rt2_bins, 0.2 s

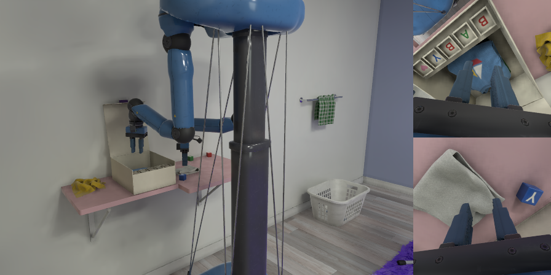R 407 -3 70, -2 4 -100, -83 56 4, 33. L 388 287 196, 8 0 -100, 71 70 6, 30. Base. Camera -953 864 556, 78 -59 -21, -60 -80 -1

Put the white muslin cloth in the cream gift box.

0 125 124 126 127 127 155 165 128 128 128 128 128 128 174 128 128 128
